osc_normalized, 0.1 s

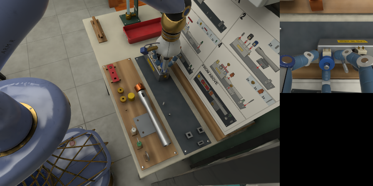R 603 -42 75, 0 0 -100, 67 74 -1, 35, tips 0 -25 147, 21 13 146, -23 13 146. Base. Camera 278 -332 593, 29 40 -87, 82 -57 2

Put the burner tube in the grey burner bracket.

[0.000, 0.000, 0.062, 0.000, 0.000, 0.000, 0.51, 0.000, 0.000, 0.000, 0.000, 0.000, 0.000, 0.000, 0.000, 0.000, 0.000, 0.000, 0.000]
